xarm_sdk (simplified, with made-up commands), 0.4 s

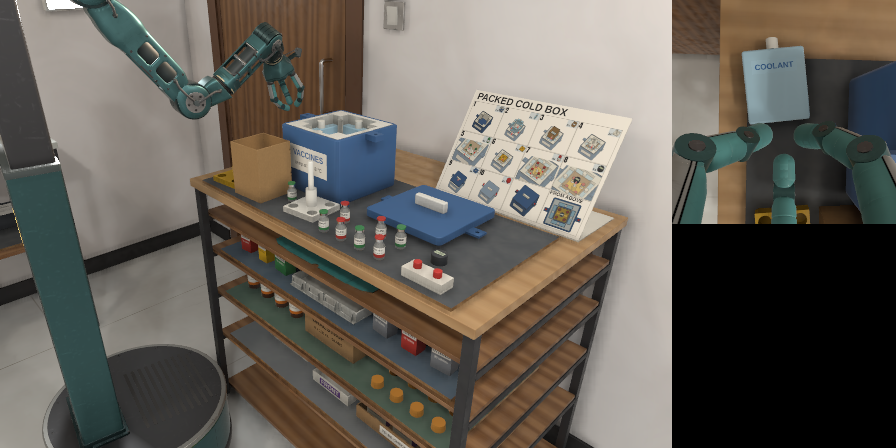R 609 64 1063, 37 5 -93, -30 -94 -17, 21, tips 0 -20 153, 16 9 153, -15 9 152. Base. Camera -172 -1360 1438, 50 75 -44, 83 -56 0
arm.set_servo_cartesian([609.5, 64.0, 1062.6, -169.4, -19.3, -21.3])
arm.set_gripper_position(119)
arm.move_thumb(0.0, -19.9, 152.7)
arm.move_index(16.0, 9.2, 152.8)
arm.move_middle(-15.2, 8.8, 152.5)
base.move(0.0, 0.0, 0.0)

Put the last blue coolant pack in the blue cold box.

arm.set_servo_cartesian([654.5, 79.8, 1049.3, -163.8, -15.4, -37.7])
arm.set_gripper_position(441)
arm.move_thumb(0.0, -48.9, 152.8)
arm.move_index(42.6, 24.8, 152.8)
arm.move_middle(-42.3, 24.6, 152.5)
